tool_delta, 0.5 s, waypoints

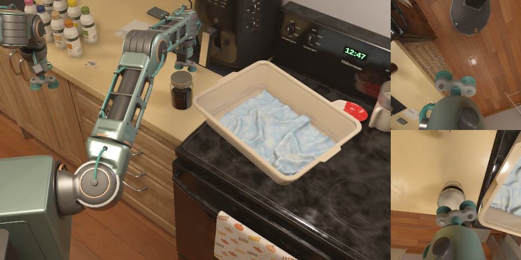R -30 971 1216, 0 100 1, 96 0 -28, 40. L -418 827 954, 0 100 0, -99 0 -12, 40. Camera 1127, 0 73 69, 100 0 0

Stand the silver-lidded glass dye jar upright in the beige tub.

R494497540500500500460 L500500500
